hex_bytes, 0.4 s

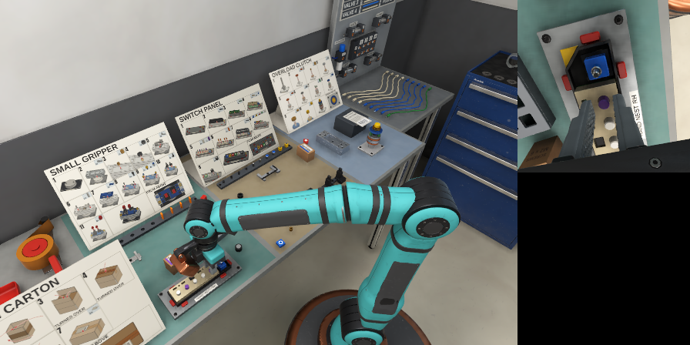R -145 916 585, 0 100 -1, 66 -1 -75, 21. Base. Camera 975, 0 67 74, 100 0 0

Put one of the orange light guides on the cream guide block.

8035E854781B7FF7FEC4B800800800
